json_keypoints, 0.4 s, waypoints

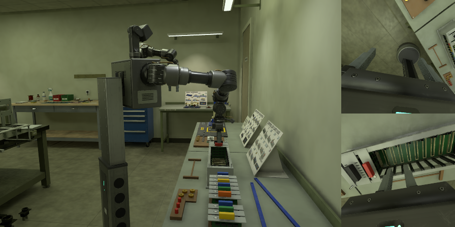R 524 -208 178, 1 0 -100, -62 -78 -1, 28. L 520 360 478, 0 0 -100, 0 -100 0, 110. Base. Camera -549 -1491 605, 48 86 -15, 87 -49 -2
{"right": {"points": [523.2, -208.4, 297.6, 539.0, -189.2, 177.8, 509.0, -226.7, 177.4]}, "left": {"points": [520.4, 360.5, 598.1, 520.4, 295.4, 478.1, 520.3, 425.4, 478.1]}, "base": [0.0, 0.0, 0.000]}

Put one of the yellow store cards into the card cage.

{"right": {"points": [431.4, -328.5, 296.4, 446.4, -309.4, 176.5, 416.3, -347.0, 176.4]}, "left": {"points": [520.4, 361.5, 597.7, 520.4, 296.5, 477.7, 520.3, 426.5, 477.7]}}
